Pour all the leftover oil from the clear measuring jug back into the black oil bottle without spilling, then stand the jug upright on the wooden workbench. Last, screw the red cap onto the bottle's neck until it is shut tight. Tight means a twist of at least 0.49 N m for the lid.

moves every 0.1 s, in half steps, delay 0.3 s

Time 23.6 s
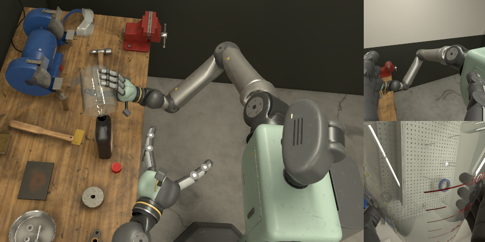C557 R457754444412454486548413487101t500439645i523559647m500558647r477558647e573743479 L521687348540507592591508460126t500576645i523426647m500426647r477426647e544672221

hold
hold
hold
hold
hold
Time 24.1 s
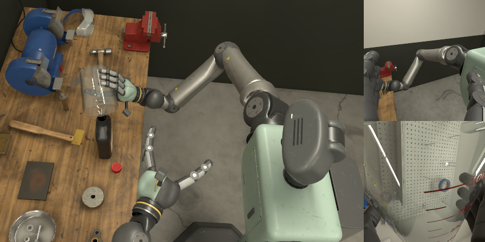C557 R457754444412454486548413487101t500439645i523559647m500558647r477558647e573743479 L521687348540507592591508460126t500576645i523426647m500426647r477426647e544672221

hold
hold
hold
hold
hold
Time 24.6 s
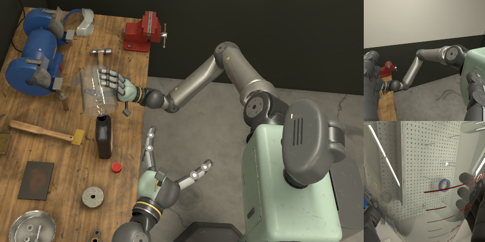C557 R457754444412454486548413487101t500439645i523559647m500558647r477558647e573743479 L521687348540507592591508460126t500576645i523426647m500426647r477426647e544672221

hold
hold
hold
hold
hold
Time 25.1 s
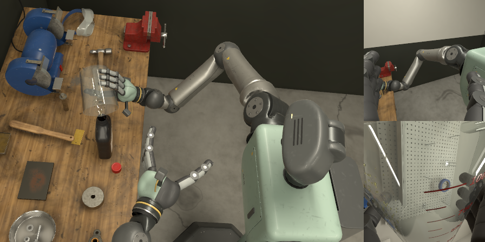C557 R457754444412454486548413487101t500439645i523559647m500558647r477558647e573743479 L521687348540507592591508460126t500576645i523426647m500426647r477426647e544672221

hold
hold
hold
hold
hold
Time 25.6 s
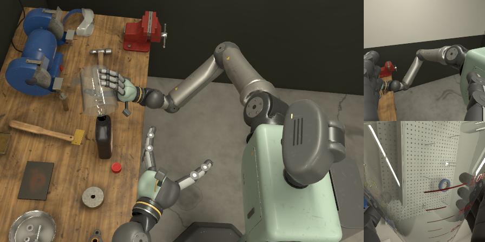C557 R457754444412454486548413487101t500439645i523559647m500558647r477558647e573743479 L521687348540507592591508460126t500576645i523426647m500426647r477426647e544672221

hold
hold
hold
hold
hold
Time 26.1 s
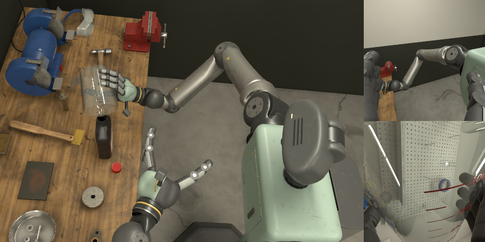C557 R457754444412454486548413487101t500439645i523559647m500558647r477558647e573743479 L521687348540507592591508460126t500576645i523426647m500426647r477426647e544672221

hold
hold
hold
hold
hold
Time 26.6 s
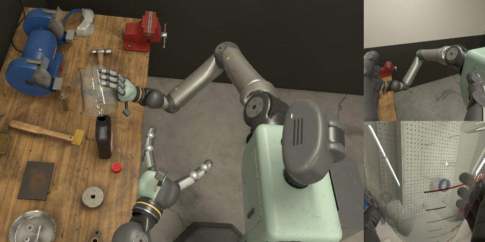C557 R457754444412454486548413487101t500439645i523559647m500558647r477558647e573743479 L521687348540507592591508460126t500576645i523426647m500426647r477426647e544672221

hold
hold
hold
hold
hold
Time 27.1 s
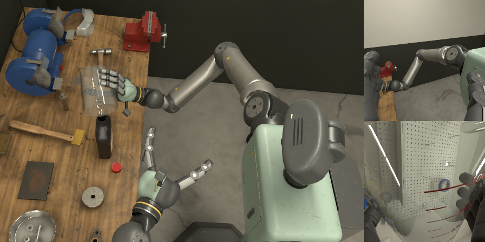C557 R457754444412454486548413487101t500439645i523559647m500558647r477558647e573743479 L521687348540507592591508460126t500576645i523426647m500426647r477426647e544672221

hold
hold
hold
L502498497498500496500
R503498500498500499500 L502498497490498477500t500496500i500504500m500504500r500504500e492522491
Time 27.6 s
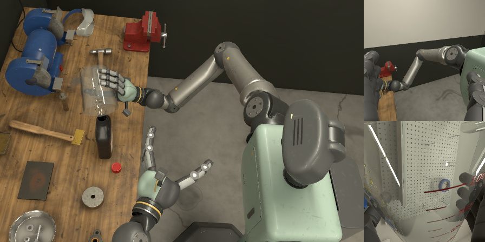C557 R457754444412454486548413487101t500439645i523559647m500558647r477558647e573743479 L521687348540507592591508460126t500576645i523426647m500426647r477426647e544672221

R503500502494500498500 L502498497480496454500t500493500i500508500m500508500r500508500
R502504504490500497500 L504500495469494430500t500490500i500510500m500510500r500510500
R499506507485500496500 L505498497462494413500t500489500i500510500m500510500r500510500
R498510512479500494500 L504500498458492402500t500491500i500510500m500510500r500510500
R497512513474500494500 L502500497458492402500t500493500i500510500m500510500r500510500e495514496
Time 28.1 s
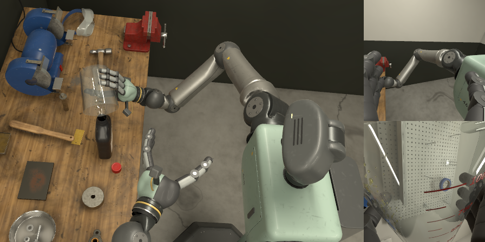C557 R457754445412454487547412489101t500439645i523559647m500558647r477558647e573743479 L521687348539507592591481462120t500570645i523432647m500432647r477432647e543676219

R497516513471500492500 L502498497457492400500t500494500i500511500m500511500r500511500
R499518514469500491500e492506497 L502498497457492400500t500494500i500504500m500504500r500504500
R499518514468500492500 L502498497458492402500t500493500i500504500m500504500r500504500
R497518513466500491500 L504498498458492402500t500496500i500500499m500500499r500500499e494512498
R497520513466502491500 L502498497456492401500t500496500i500505500m500505500r500505500
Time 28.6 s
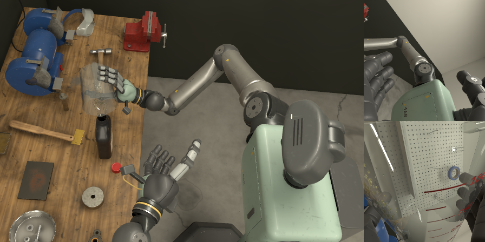C557 R456759449409458497541409510101t500439645i523559647m500558647r477558647e572745479 L521687348540507592537407491093t500559646i523448647m500448647r477448647e542681217

R499520514465502490500 L504498498457494400500t500501499i500501500m500501500r500501500e493510499
R498522516465500490500 L502500497457492400500t500498499i500501500m500501500r500501500
R496520518465500490500 L502498497456492401500t500497500i500502500m500502500r500502500
R498518519465500490500 L502498497458492402500t500486500i500507500m500507500r500507500e494514498
R498516522463500491500 L504498498458492402500t500499500i500499500m500499500r500499500
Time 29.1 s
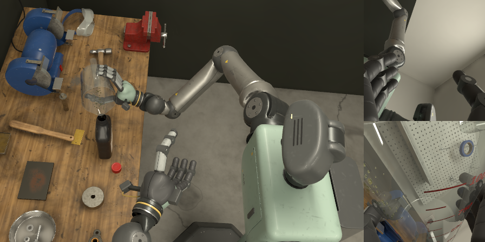C557 R455765454406467510534414539101t500439645i523559647m500558647r477558647e572747478 L521687348540507591448420529085t500554645i523451647m500451647r477451647e541685216

R497518526463502491500 L504500498457492400500t500501500i500498500m500498500r500498500
R496520530465502490500 L502498497457492400500e494512501
R499520533465504490500 L502498497459494401500t500502500
R503522535463504491500 L504498498458494402500
R503526538465506493500 L502500497458492402500e496510499
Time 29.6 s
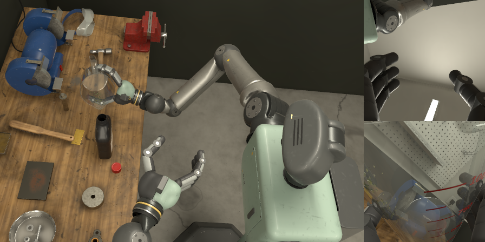C557 R453771461404480519528430566101t500439645i523559647m500558647r477558647e574744479 L521687348539507592408509539080t500550645i523452647m500452647r477452647e540689215

R505528542465508493500 L502498497456492401500
R512532540465508493500 L504500498457492400500
R520538536465508493500 L502500497459492404500e494512501
R529546531465510493500 L504498495467494420500
R536550529465512495500 L502498497475496442500
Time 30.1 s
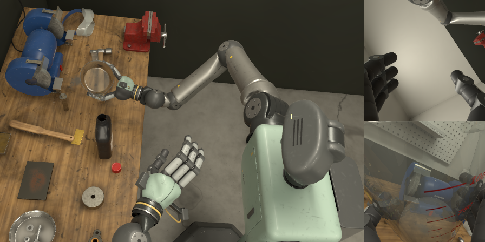C557 R453779472404495529527454584101t500439645i523559647m500558647r477558647e577741481 L521687348539508592456589512081t500551645i523452647m500452647r477452647e539692214

R544556525465514495500 L500508500485498465500
R550564524465514495500 L494518501491496483500
R547566522470512496500 L486534502494494488500
R540566517476510499500e498510496 L480548502494494485500
R530564511481510498500 L472564506491492480500
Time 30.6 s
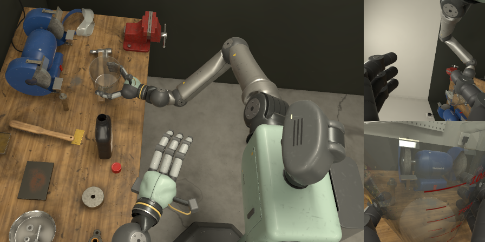C557 R462794481408511537535482592101t500439645i523559647m500558647r477558647e580739482 L521688348539507592512598487081t500551645i523452647m500452647r477452647e538694214

R521560506487506497500 L465578508486488476500e485514509
R515556504493504499500 L461588510486486473500e483514512
R507544501497502500500 L461590510485486470500
R504534498 L461592510486486469500
R502522497 L460594509486486469500
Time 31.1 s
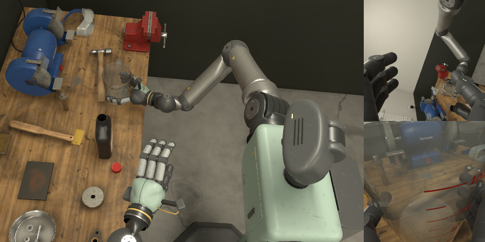C557 R471813485411521541542499591101t500439645i523559647m500558647r477558647e580745480 L513705350533509594531593480081t500551645i523452647m500452647r477452647e535698215

R502510497 L457592509488484470500e475528519
R502504497 L458592510488484470500
L460592512488484470500
Rt500515502i500488502m500489501r500490501 L460592512489484468500
Rt500505501i500496501m500496501r500497501 L458594510489484468500e476538524
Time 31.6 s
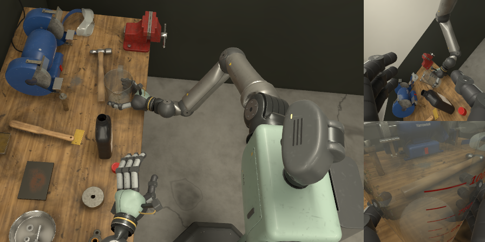C557 R471820485412521542543500590101t500439645i523559647m500558647r477558647e579749479 L500731354523513596559577476081t500551645i523452647m500452647r477452647e528707220

Rt500499500i500501500m500501500r500501500 L458592510491484470500e473538527
L460592512492484468500e475544531
Ri500501500r500501500 L460594512492482468500e479552529
Rt500500501m500501500 L458590510494482469500e482552529
Rt500498500i500503500m500503500r500503500 L458592510494482469500e483556535
